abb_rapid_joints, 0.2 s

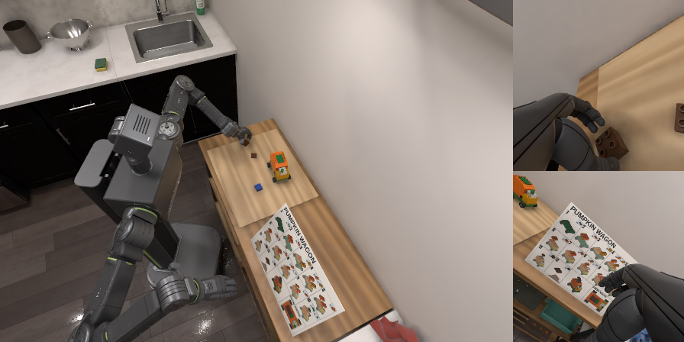R joints 124 99 -91 130 -78 81 -170, 360 -338 1152, 0 0 -100, 91 42 0, 81, tips 13 -10 103, 18 89 104, 3 90 105, -11 90 102, -24 88 86. L joints 88 100 -123 123 25 -63 104, 344 501 858, 2 3 -100, -57 -82 -3, 41, tips 13 -12 104, 20 -66 105, 5 -66 105, -8 -34 55, -18 -33 50. Torso joints 737. Base. Camera 480 -497 2068, -4 55 -83, 99 10 2
T_ROB_R: MoveAbsJ [123.7,99.1,-91.1,130.4,-78.2,81.0,-170.1], vmax, fine, tool0;
T_ROB_R: g_MoveTo 80.6;
T_ROB_R: Set_thumb [12.6,-10.4,103.3];
T_ROB_R: Set_index [17.7,89.0,104.3];
T_ROB_R: Set_middle [3.3,89.6,105.3];
T_ROB_R: Set_ring [-10.5,89.9,102.2];
T_ROB_R: Set_little [-23.7,87.8,85.8];
T_ROB_L: MoveAbsJ [88.2,100.1,-123.3,122.7,25.3,-63.4,104.3], vmax, fine, tool0;
T_ROB_L: g_MoveTo 41.3;
T_ROB_L: Set_thumb [13.0,-12.3,104.0];
T_ROB_L: Set_index [20.1,-66.4,105.1];
T_ROB_L: Set_middle [5.2,-66.1,105.0];
T_ROB_L: Set_ring [-7.9,-34.0,55.2];
T_ROB_L: Set_little [-18.2,-32.8,49.9];
Set_torso [737.3];
Set_base [0.0,0.0,0.0];

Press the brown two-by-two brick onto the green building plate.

T_ROB_R: Set_thumb [12.5,-10.3,103.3];
T_ROB_L: MoveAbsJ [87.3,98.8,-124.5,121.7,23.9,-62.4,106.6], vmax, fine, tool0;
T_ROB_L: g_MoveTo 32.7;
T_ROB_L: Set_thumb [13.0,-16.6,104.1];
T_ROB_L: Set_index [20.2,-61.5,105.1];
T_ROB_L: Set_middle [5.2,-61.9,105.0];
T_ROB_L: Set_ring [-7.9,-34.1,56.0];
T_ROB_L: Set_little [-18.1,-32.8,49.9];
Set_base [0.0,-0.1,0.0];
